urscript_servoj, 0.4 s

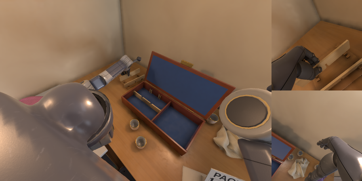R joints -34 105 26 60 -51 -116 -10, 558 -81 1311, 0 0 -100, 100 0 0, 96, tips 15 -12 123, 21 106 124, 4 106 125, -13 107 122, -28 104 102. L joints 71 64 -75 63 30 -66 71, 537 603 865, 17 -5 -98, -32 -95 -1, 0, tips 18 -42 124, 22 -57 126, 5 -54 125, -12 -50 121, -28 -53 109. Torso joints 570. Base. Head 45 47. Camera 90 59 1431, 48 48 -74, 71 -70 0
servoj([-0.5955, 1.8322, 0.4550, 1.0423, -0.8869, -2.0165, -0.1717]) # right
rq_move(0) # right
set_thumb([0.015, -0.012, 0.123]) # right
set_index([0.021, 0.106, 0.124]) # right
set_middle([0.004, 0.106, 0.125]) # right
set_ring([-0.013, 0.107, 0.122]) # right
set_little([-0.028, 0.104, 0.102]) # right
servoj([1.2310, 1.1175, -1.3128, 1.1069, 0.5161, -1.1438, 1.2373]) # left
rq_move(255) # left
set_thumb([0.018, -0.042, 0.124]) # left
set_index([0.022, -0.057, 0.126]) # left
set_middle([0.005, -0.054, 0.125]) # left
set_ring([-0.012, -0.050, 0.121]) # left
set_little([-0.028, -0.053, 0.109]) # left
set_torso([0.570])
set_base([0.000, 0.000, 0.0000])
set_head([0.7890, 0.8252])

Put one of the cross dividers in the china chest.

servoj([-0.5944, 1.8349, 0.4551, 1.0389, -0.8868, -2.0162, -0.1707]) # right
servoj([1.3721, 1.1190, -1.3138, 1.3664, 0.5057, -1.3237, 1.2918]) # left
set_thumb([0.019, -0.079, 0.102]) # left
set_index([0.019, -0.032, 0.113]) # left
set_middle([0.005, -0.042, 0.119]) # left
set_ring([-0.011, -0.045, 0.118]) # left
set_base([0.000, 0.000, -0.0002])
set_head([0.7872, 0.8248])
